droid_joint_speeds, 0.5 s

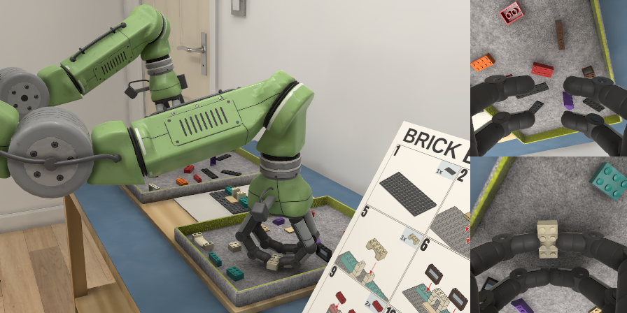R joints 9 -18 76 47 48 -127 -93, 504 -251 23, 6 5 -100, -64 76 0, 11, tips 18 -14 130, 18 13 130, -18 6 130, -18 -5 130. L joints 9 -18 74 63 60 -138 -68, 523 230 101, 22 -10 -97, 42 91 0, 24, tips 19 20 130, 18 -20 131, -18 -20 131, -18 20 131. Torso joints 664. Base. Camera 113 -865 425, 43 85 -31, 89 -45 1

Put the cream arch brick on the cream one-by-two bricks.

[0.00, -0.02, 0.12, -0.03, 0.08, -0.12, 0.08, 1.00, 0.000, 0.000, 0.000, 0.000, 0.000, 0.000, 0.000, 0.000, 0.000, 0.000, 0.000, 0.000, 0.00, 0.00, 0.00, 0.00, 0.00, 0.00, 0.00, 0.81, 0.000, 0.000, 0.000, 0.000, 0.000, 0.000, 0.000, 0.000, 0.000, 0.000, 0.000, 0.000, 0.000, 0.000, 0.000, 0.000]
